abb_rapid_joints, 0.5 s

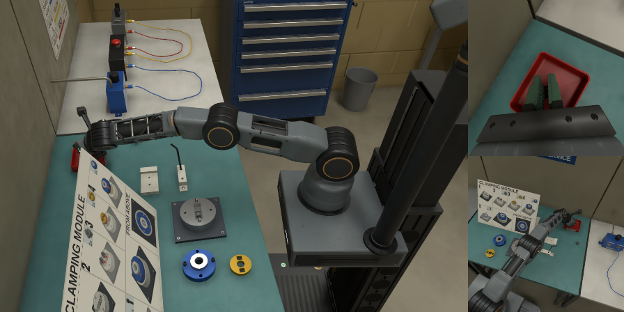R joints 7 73 36 -42 39 -119, 792 -173 43, 52 -49 -70, -68 -73 0, 11. Torso joints 505. Base. Camera 390 777 903, -5 -73 -68, -100 3 4
MoveAbsJ [7.3,72.8,36.1,-41.7,39.3,-118.8], vmax, fine, tool0;
g_MoveTo 10.9;
Set_torso [505.0];
Set_base [0.0,0.0,0.0];

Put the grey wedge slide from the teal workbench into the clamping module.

MoveAbsJ [7.3,72.4,36.1,-41.2,39.7,-119.3], vmax, fine, tool0;
g_MoveTo 25.9;
